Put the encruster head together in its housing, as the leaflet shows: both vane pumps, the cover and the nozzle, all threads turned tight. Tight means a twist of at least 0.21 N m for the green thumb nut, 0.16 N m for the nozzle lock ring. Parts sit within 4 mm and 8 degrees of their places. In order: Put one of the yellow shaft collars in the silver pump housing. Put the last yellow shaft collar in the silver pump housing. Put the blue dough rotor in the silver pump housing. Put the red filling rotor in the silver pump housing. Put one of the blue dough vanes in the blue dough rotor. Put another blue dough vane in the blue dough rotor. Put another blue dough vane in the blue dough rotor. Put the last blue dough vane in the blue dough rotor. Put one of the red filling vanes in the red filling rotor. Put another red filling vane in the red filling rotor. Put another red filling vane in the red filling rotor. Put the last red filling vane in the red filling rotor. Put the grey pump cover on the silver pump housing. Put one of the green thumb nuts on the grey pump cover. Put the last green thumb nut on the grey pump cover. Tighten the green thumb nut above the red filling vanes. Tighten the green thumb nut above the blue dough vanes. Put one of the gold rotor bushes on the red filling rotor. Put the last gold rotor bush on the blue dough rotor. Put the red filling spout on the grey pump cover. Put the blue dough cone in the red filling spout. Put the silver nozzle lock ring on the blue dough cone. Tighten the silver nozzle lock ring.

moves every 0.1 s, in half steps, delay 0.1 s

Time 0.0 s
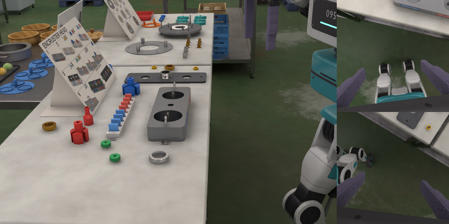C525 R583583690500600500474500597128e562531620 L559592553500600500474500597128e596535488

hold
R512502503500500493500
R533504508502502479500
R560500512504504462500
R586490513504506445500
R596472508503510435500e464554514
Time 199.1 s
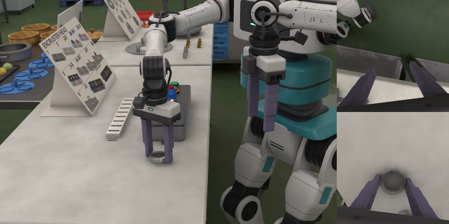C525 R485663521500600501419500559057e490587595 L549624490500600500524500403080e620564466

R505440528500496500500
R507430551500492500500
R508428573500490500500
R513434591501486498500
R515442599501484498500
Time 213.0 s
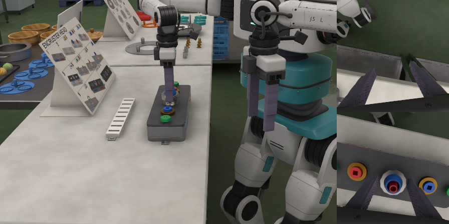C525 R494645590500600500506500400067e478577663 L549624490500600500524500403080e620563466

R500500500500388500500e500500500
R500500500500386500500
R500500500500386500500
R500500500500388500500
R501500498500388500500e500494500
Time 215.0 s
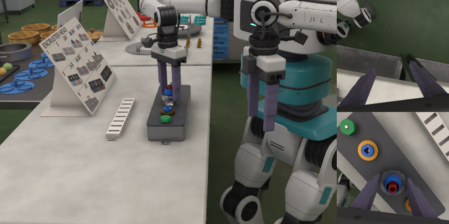C525 R495645590500600500440500580057e478579663 L549624490500600500524500403080e620564466

hold
R499500502500500500493
R499500502500500500504
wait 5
R499500502500548500500e501490498
R499500502500596500500
R499500502500612500500
R499500502500614500500
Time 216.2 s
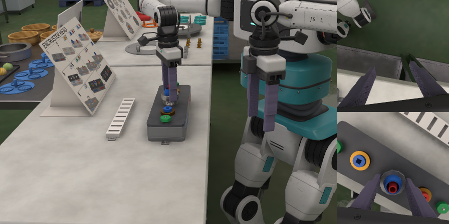C525 R495645590500600500482500598057e478578663 L549624490500600500524500403080e620563466

R499500502500614500500
R499500502500614500500
R499500502500614500500e501494503
R499500502500614500500
R499500502500614500500
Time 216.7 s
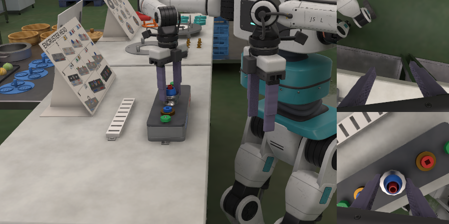C525 R494645590500600500577500563057e478578663 L549624490500600500524500403080e620563466

R499500502500614500500
R499500502500614500500e501494503
R499500502500614500500
R499500502500614500500
R499500502500614500500
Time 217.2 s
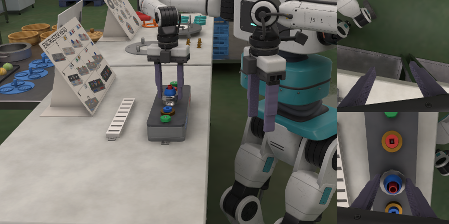C525 R494645590500600500593500462057e478578663 L549624490500600500524500403080e620564466

R499500502500614500500e500496500
R499500502500614500500
R499500502500614500500
R499500502500614500500e501494503
R499500502500614500500
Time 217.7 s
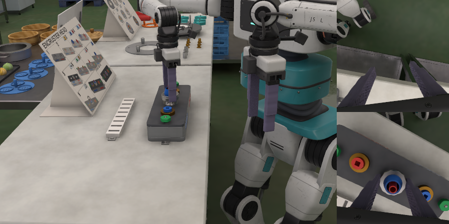C525 R494645590500600500512500401057e478578663 L549624490500600500524500403080e620563466

R499500502500614500500
R499500502500614500500
R499500502500606500510
R499500502500568500500
hold
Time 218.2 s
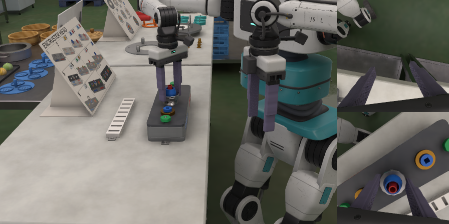C525 R494645590500600500422500437057e478577663 L549624490500600500524500403080e620563466

hold
hold
R500500500
R501500498500492500500e500490500
R501500498500452500500
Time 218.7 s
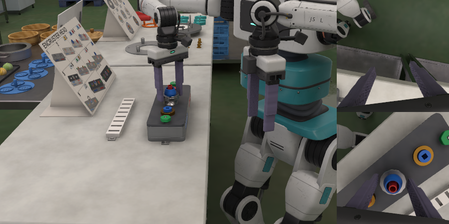C525 R494645590500600500420500440067e478577663 L549624490500600500524500403080e620563466

R500500500500410500500
R500500500500392500500
R500500500500388500500
R500500500500388500500e500498500
R500500500500388500500
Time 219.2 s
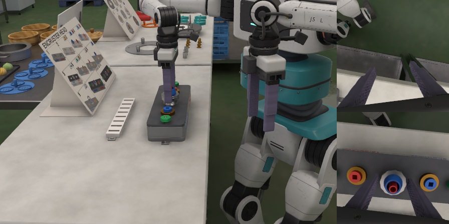C525 R494645590500600500495500400067e478577663 L549624490500600500524500403080e620564466

R500500500500386500500
R500500500500386500500
R500500500498388499500
R500500500498388499500e502496504
R500500500500388500500
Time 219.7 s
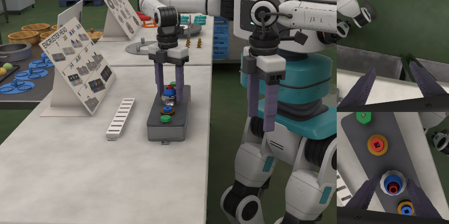C525 R494645590500600500585500448067e478578663 L549624490500600500524500403080e620563466

R500498500500388500500
R500500500500388500500
R500502500500388500500
R500500500500388500500e500500500
R500500500500388500500
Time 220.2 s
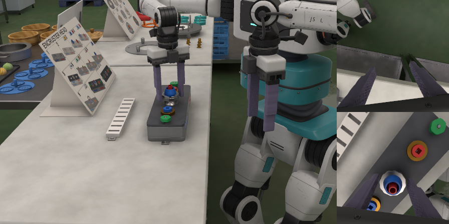C525 R494645590500600500587500550067e478579663 L549624490500600500524500403080e620564466

R500500500500388500500
R500500500500386500500e500500500
R500500500500386500500
R500500500500388500500
R500500500500388500500
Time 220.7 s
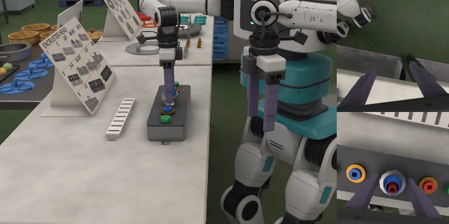C525 R494645590500600500497500600067e478579663 L549624490500600500524500403080e620563466

R500500500500396500484e499496497 Le499500502
R500500500500436500500
R500500500500478500500
hold
hold
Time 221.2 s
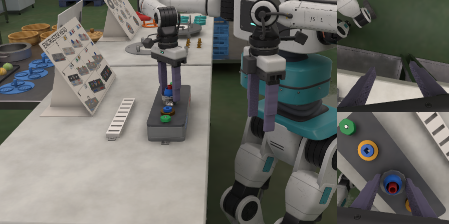C525 R495645590500600500440500580057e478579663 L549624490500600500524500403080e620563466

R499500502502500501493
R499500502502500501504
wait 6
R499500502500546500500
R499500502500590500500
R499500502500606500500
R499500502500608500500
R499500502500608500500e501494503
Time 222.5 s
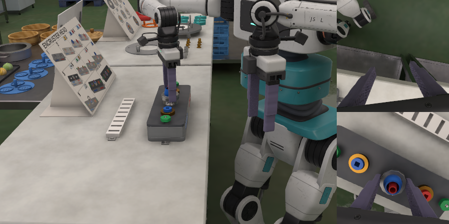C525 R495645590500600500489500599057e478579663 L549624490500600500524500403080e620563466

R499500502500608500500
R499500502500608500500
R499500502500608500500
R499500502500608500500e501494503
R499500502500608500500
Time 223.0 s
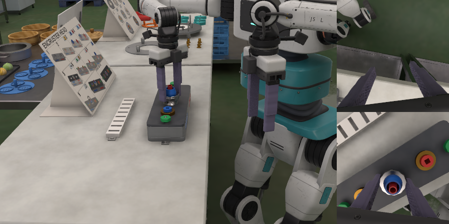C525 R494645590500600500579500562057e478579663 L549624490500600500524500403080e620563466

R499500502500606500500
R499500502500606500500
R499500502500608500500
R499500502500608500500e500496500
R499500502500608500500
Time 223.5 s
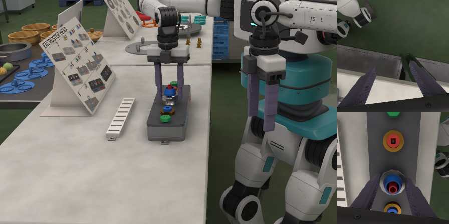C525 R494645590500600500594500466057e478578663 L549624490500600500524500403080e620563466

R499500502500608500500
R499500502500608500500e501494503
R499500502500608500500
R499500502500608500500
R499500502500604500500
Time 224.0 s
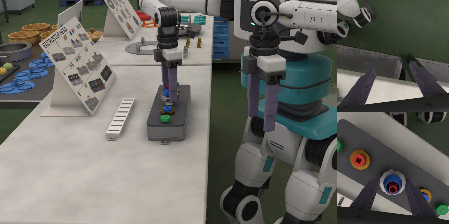C525 R494645590500600500521500402057e478577663 L549624490500600500524500403080e620563466

R499500502500586500500
R499500502500566500500
R500500500500550500500
R502500501500536500500e501492503
R500500500500522500490
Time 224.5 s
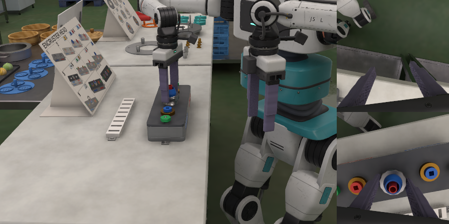C525 R494645590500600500453500412059e478578663 L549624490500600500524500403080e620563466

hold
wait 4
R500500500500502500510
R500500500500502500509
hold
hold
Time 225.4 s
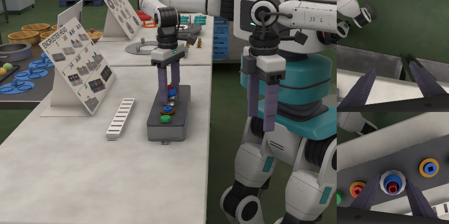C525 R494645590500600500445500416058e478577663 L549624490500600500524500403080e620563466

hold
hold
R500488500500500500533
R500470500
R499452504
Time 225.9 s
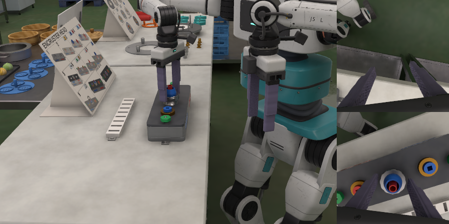C525 R494644590500600500445500417067e478576663 L549624490500600500524500403080e620563466

R494438513
R483430532
R470426555
R460432572
R454442582
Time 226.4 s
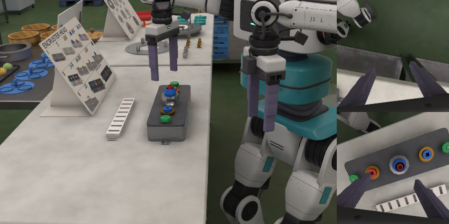C525 R489625599500600500445500417100e481571670 L549624490500600500524500403080e620563466

R459456574
R472472556
R482486534
R490494515
hold
